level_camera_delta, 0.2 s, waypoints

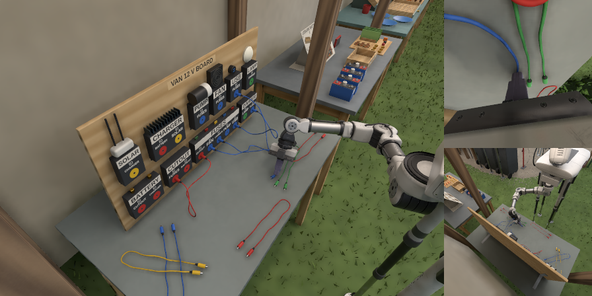R 236 928 829, -24 87 -44, 88 0 -48, 0. Base. Camera 946, -1 68 73, 100 1 0

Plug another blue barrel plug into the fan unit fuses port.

R499502500501500500501 B500500500
